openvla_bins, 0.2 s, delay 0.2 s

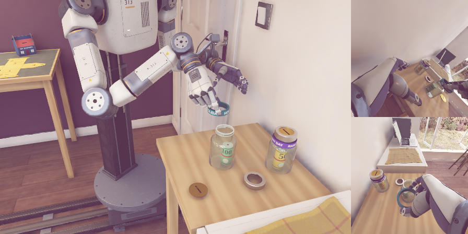R 133 -33 831, 54 75 39, -7 50 -86, 41, tips 15 7 124, 15 83 125, 6 44 64, -10 41 57, -22 41 52. L 206 -121 1017, -20 74 -65, -98 -10 18, 96, tips 15 12 123, 21 -106 124, 4 -106 125, -13 -107 122, -28 -104 102. Camera 557, 0 -87 -50

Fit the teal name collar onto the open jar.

131 139 117 127 125 127 71 128 128 128 128 128 128 128 128 128 128 128 128 128 128 128 128 128 128 128 128 128 255 128 128 128 128 128 128 128 128 128 128 128 128 128 128 128
